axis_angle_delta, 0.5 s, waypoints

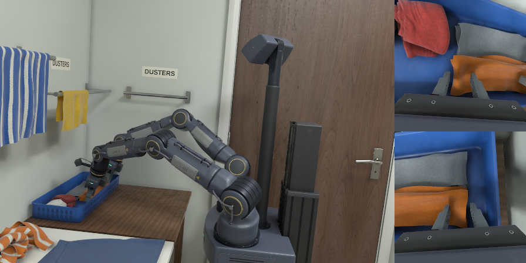R 684 -319 31, 31 3 -95, 0 -100 -3, 42. L 684 -112 30, 31 -25 -92, 0 -96 26, 42. Base. Camera 131 1373 552, 8 -99 -13, -99 -9 8

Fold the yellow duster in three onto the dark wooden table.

right position: -1.4 0.0 5.9; rotation: 0.00 -1.00 0.01 4.3
left position: -1.4 0.5 5.9; rotation: 0.31 -0.94 0.14 4.2
base: 0.0 0.0 0.0
